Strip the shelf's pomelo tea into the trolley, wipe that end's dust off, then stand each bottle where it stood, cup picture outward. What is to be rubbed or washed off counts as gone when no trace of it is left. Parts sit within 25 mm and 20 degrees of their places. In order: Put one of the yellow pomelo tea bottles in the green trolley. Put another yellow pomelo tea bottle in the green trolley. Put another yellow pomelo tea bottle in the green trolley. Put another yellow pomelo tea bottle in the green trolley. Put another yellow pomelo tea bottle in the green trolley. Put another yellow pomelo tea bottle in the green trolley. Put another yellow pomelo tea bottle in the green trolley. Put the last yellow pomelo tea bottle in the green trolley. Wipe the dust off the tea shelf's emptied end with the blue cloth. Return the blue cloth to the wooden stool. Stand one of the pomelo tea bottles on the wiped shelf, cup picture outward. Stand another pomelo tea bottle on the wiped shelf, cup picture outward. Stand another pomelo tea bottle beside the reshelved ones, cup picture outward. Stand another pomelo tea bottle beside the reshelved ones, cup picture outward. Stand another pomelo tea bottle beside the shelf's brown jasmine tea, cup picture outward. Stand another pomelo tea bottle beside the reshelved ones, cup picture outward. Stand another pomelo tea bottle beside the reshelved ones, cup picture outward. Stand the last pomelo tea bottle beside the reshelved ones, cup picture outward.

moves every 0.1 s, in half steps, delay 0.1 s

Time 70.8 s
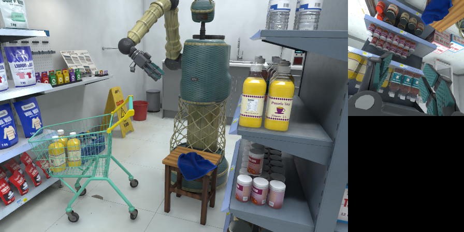C517 R482545586577562486517500598066e490440677

R604466464497506480500e516492506
R606470464495506481500e519496503
R602470465495506481500e513496503
R603472467495506481500e481496507
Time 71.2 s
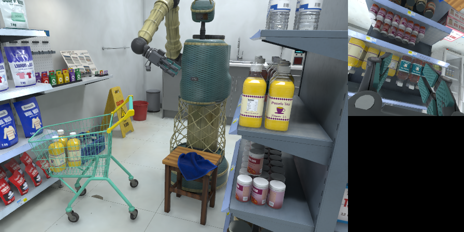C517 R507537578585549481522500598066e493437679

R602472465495506481500e479498506
R601472465495506481500e499504496
R604474464495506483500e514508490
R606476464495506483500
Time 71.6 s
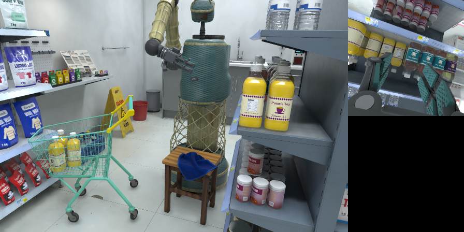C517 R529532570590536476526500597066e493438679

R604476462494504483500e514514482
R602478463494504483500e482518480
R604480462495506483500e479520476
R602478463495506483500
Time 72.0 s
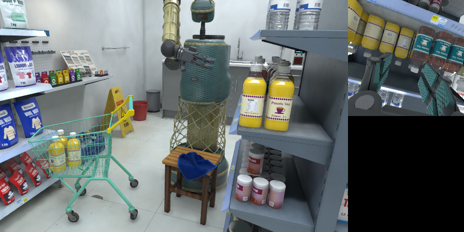C517 R549527563593526473528500596066e493440676

R604480464494504483500e515526469
R606484464494504485500e493536465
R602488463497504488500e499536463
R599492462498504492500e506540461
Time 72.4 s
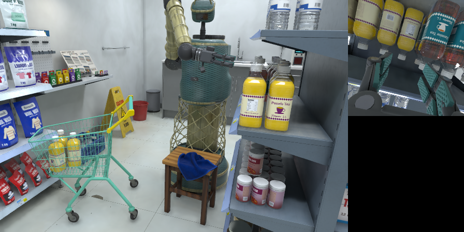C517 R572523556594515469531500595066e494446669

R608496463e507544457
R606498462e502552454
R594498465e505552455
R585500469499500498500e508550461
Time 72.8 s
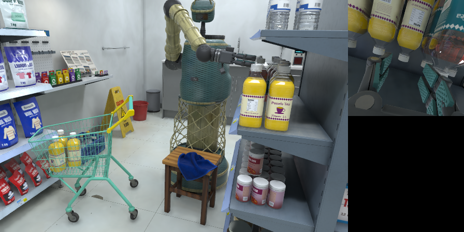C517 R597522546594512468532500595066e496458658

R569498478e513538470
R543498484499502498500e507526480
R523498492e501516487
hold
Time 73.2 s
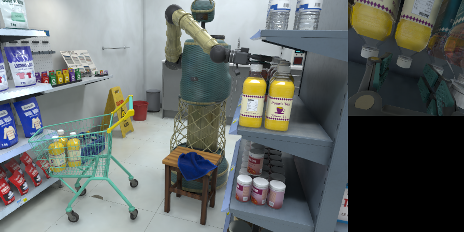C517 R609522542594511468532500595066e498464653

hold
hold
R500500500
hold
R499502498
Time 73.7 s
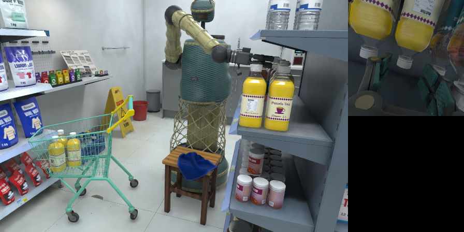C517 R610522542594510468532500595066e498464653

R498502499
R498502501
hold
hold
hold
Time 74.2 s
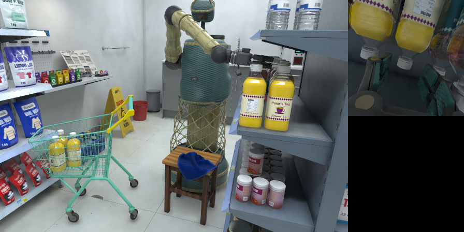C517 R609522542594510468532500595066e498464653

R509502496
R519502493
R534504487e511524485
R545504482e508538477
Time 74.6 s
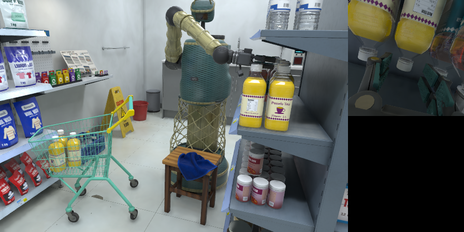C517 R614523540594511468532500595066e500467651

R549504481e519536478
R545500484e520530480
R536498488e510526485
R523500492e503520489
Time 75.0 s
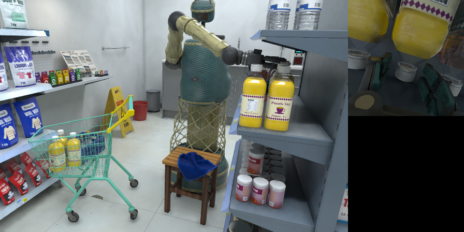C517 R623523537594511468532500595066e504473648

R512500497e500510494
hold
hold
hold
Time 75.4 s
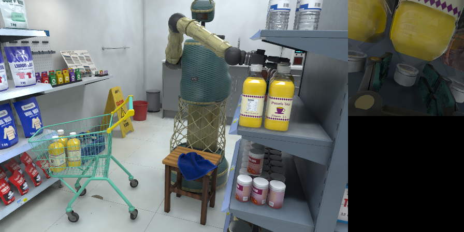C517 R625523536594511468532500595066e504475646

R500500500500500500460
R500500500500500500460
R500498500500500500460
R498498501500500500460
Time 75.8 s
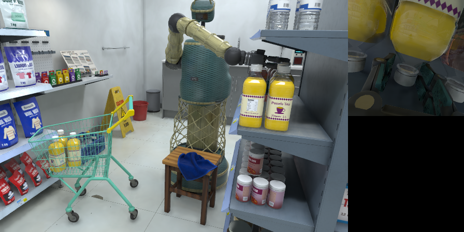C517 R625523536594510468532500595040e504475646

R500502500500500500460
hold
R498502501
hold
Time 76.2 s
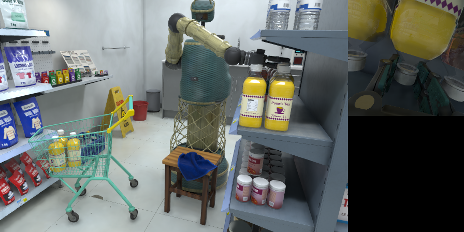C517 R625523536594510468532500595040e504475646

hold
hold
hold
R498496501
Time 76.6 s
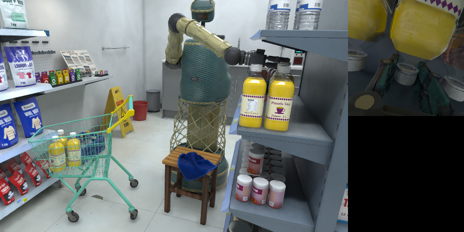C517 R625523536594510468532500595040e504475646

R494490502
R479486508
R460484515
R440484522e446476516
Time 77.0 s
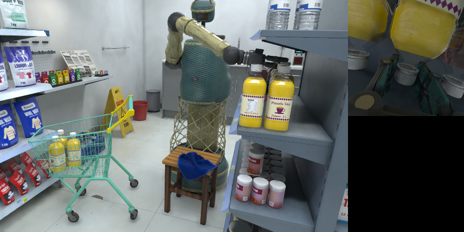C517 R622523537594511468532500595040e503474647

R426486526e430476518
R411488532e419472523
R402490536e414470529
R396490538e414472533
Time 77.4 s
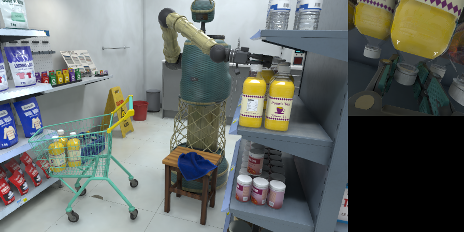C517 R602521544594511467533500594040e484466653

R394490538e416474536
R392492539e417476538
R392494539e419478540
R394490536e424480543
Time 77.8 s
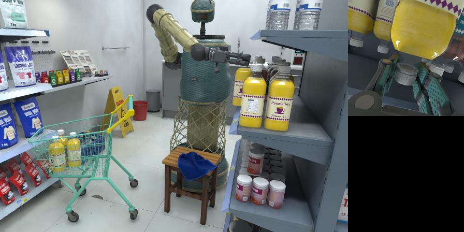C517 R579521552594511468533500595040e466461661

R393492534498500501500e430480547
R393492532499500504500e437476550
R392488528502502506500
R393486524502504508500
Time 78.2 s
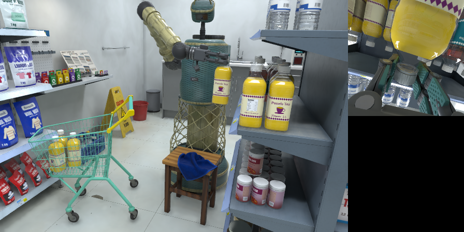C517 R558521558593513467533499594040e455457669

R392488520501506510500
R391488518501506512500e469468556
R390488521504506514500e473468555
R390488521505508513500e479468555
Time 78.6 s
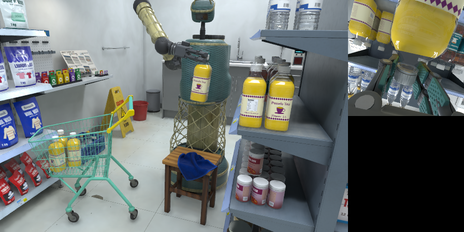C517 R534519562591521463538500593040e447450682

R390490521504508514500e484466556
R391492525504510515500e489468554
R391492525506510515500e493468553
R391494526506512515500e499468550
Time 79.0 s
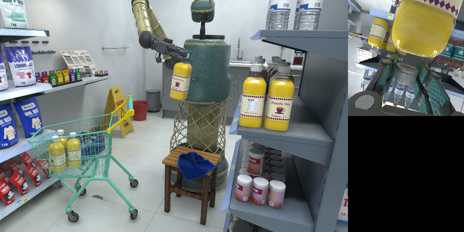C517 R510519567585531458544500590040e442443694

R391496526508512516500e502468549
R392498528508514516500e504470548
R390500531508514516500e510472545
R393502532508516516500e513472542
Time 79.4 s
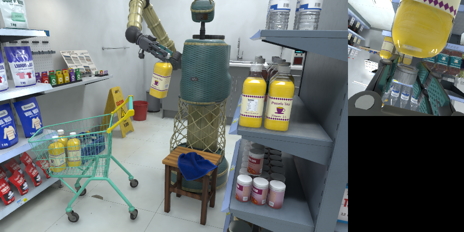C517 R483520574576545453553499585040e443435707

R395506534511518518500e518472539
R396508538513518519500e524472535
R395510540513520519500
R395514542516522521500
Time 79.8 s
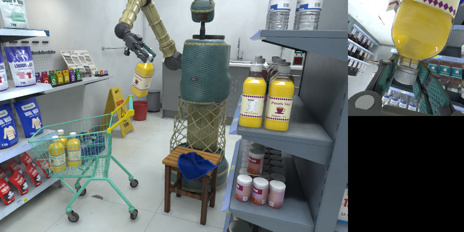C517 R463522581564557448563499578040e445431713

R398516545518524520500e548470516
R403520548520526522500e552474509
R402524553522526521500e556476502
R405526554522526519500e555482490
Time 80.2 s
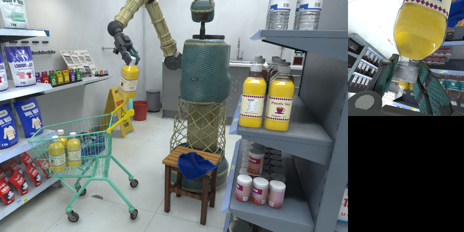C517 R441528591546571446576499565040e452426718

R408534553521524517500e550488485
R409530557521522517500e542494479
R406530560522520515500e551498460
R408528559521518515500e556504444
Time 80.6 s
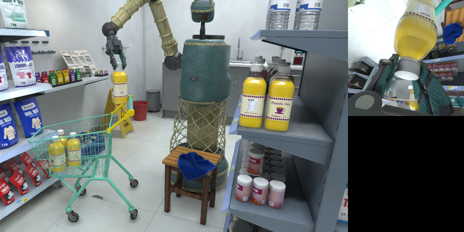C517 R418537604528583452587499549040e462423713

R412532558520516513500e538512449
R412534560521516511500e530520442
R410536561521516511500e526526435
R414538560520514511500e511526441
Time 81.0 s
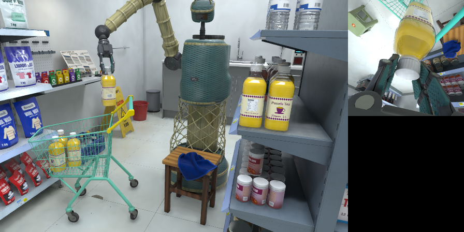C517 R401545615518590461592499540040e467426705

R419536561519512509500e494528452
R415536564520512507500e481530458
R413538562520510507500e475534459
R417538561519510509500e471534462
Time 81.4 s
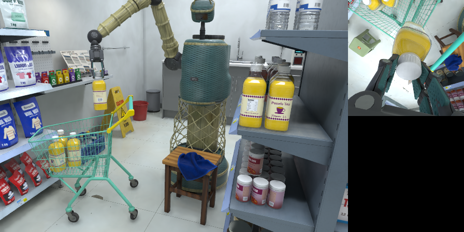C517 R383555628511595472595499531040e465431696

R420538564519510508500e480544447
R420538564518508506500e481552437
R419540563518508506500e470552448
R419540563519508508500e459548463
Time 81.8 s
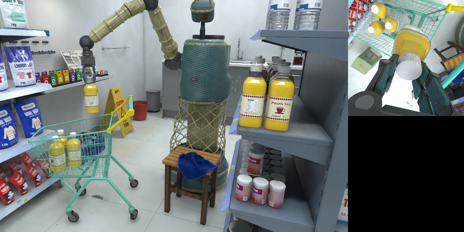C517 R365565642506598483597499525040e458441686

R425538561518508506500e453546471
R435536552516506504500e460550467
R446538545514504505500e477560452
R461536533509502504500e484552457
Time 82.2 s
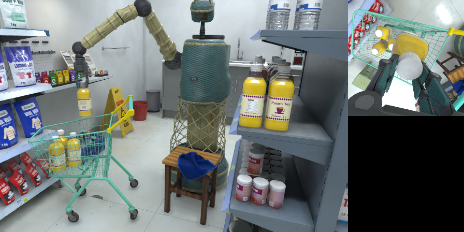C517 R350576654503600494598499520040e448451679

R476530521507502504500e483536474
R488518511e488522487
R497508505e494514491
R502498501e498506494
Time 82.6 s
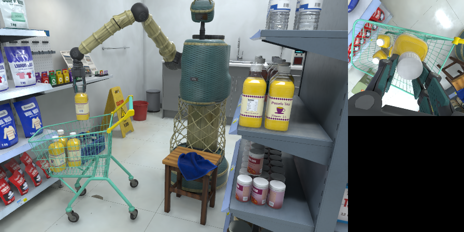C517 R344584658501600497598500519040e444460674

Re501502496
hold
R502490499502500501500
R502492499
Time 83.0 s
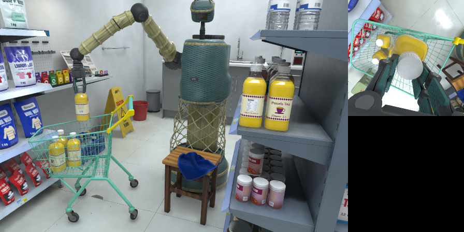C517 R344584658501600498598500519040e444460673

R503502497
R503516497500500500500
R502540493496500499500e472514505
R502562491493500498500e459522509
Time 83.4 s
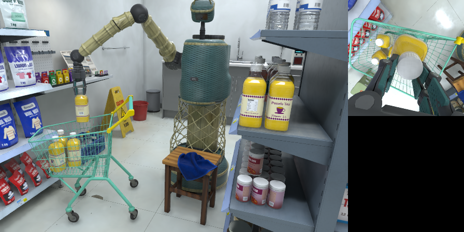C517 R345588657501600497598500519040e443461673

R503582495e456538499
R503596497e456550491
R504600499e455558487
R502600501e457562484
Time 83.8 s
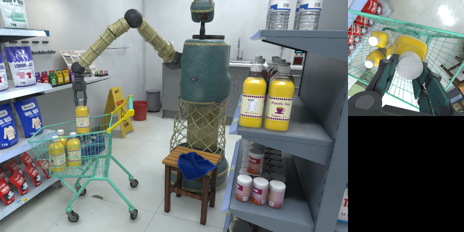C517 R345612656501600494598500519040e431472672

R503600503e457566486
R503602503500502500500e458570488
R503602503
R502598501
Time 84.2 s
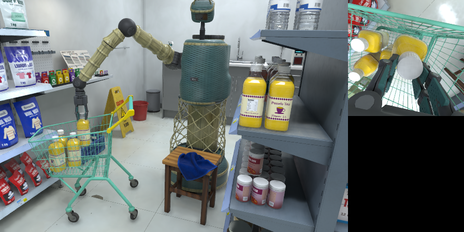C517 R345633656501600493598500518040e424482671

R504590499e465568493
R502578499e466564497
R501556504e478550495
R502536501e487534497
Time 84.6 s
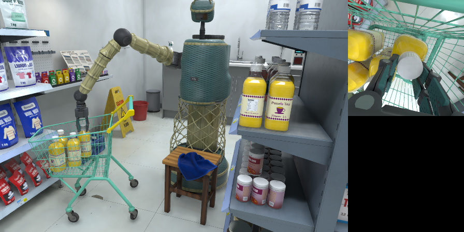C517 R345653656502600493598500518040e417498669

R502520501e491526496
R504512501e497518495
R502506501e499510496
Re498510499
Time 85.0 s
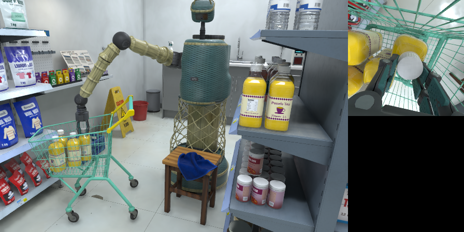C517 R345658656501600494598500518040e414503669

hold
R499504504
R501510504498500499526
hold
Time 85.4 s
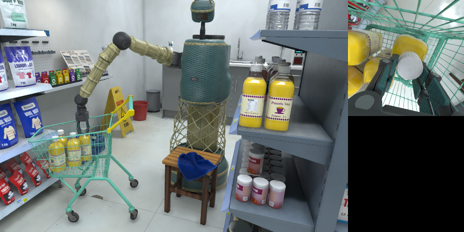C517 R345658656501600494598500518040e415503668

hold
R499500498
hold
R502498499
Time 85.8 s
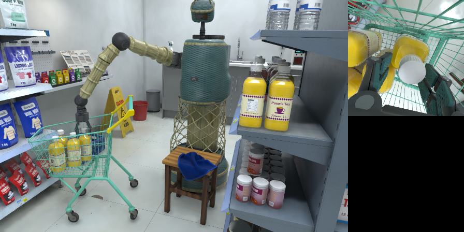C517 R345660656502600493598499518066e413504669

R502498499
R502486499
R500472500
R500448500
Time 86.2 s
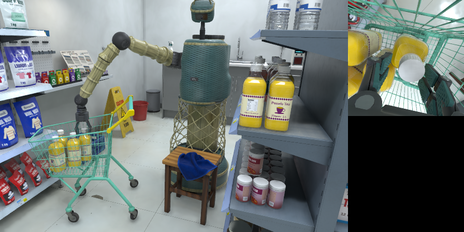C517 R345658656502600493598499518066e414503669

R504426499
R510406497
R519396495498500501500e539418508
R542402487494502500500e540408518
